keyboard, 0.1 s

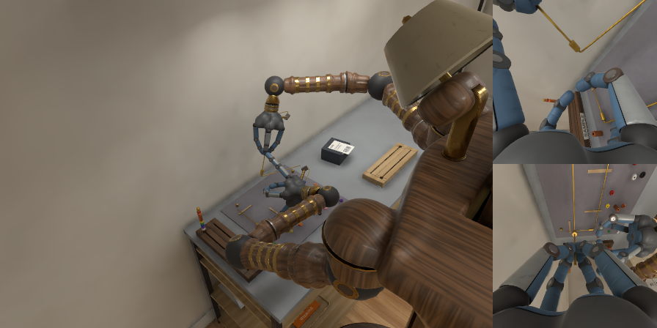R -6 904 1192, -20 94 -28, -4 -29 -96, 0, tips 0 -8 179, 9 0 180, 0 9 180, -9 0 180. L -7 1015 1073, -81 26 53, 59 33 74, 12, tips 0 16 163, 146 0 158, 0 -16 163, -146 0 157. Base. Camera 2023, -6 63 77, 100 10 0

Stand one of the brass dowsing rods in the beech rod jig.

R> d13 r2 w9 i1 e4 L> a1 f1 s1
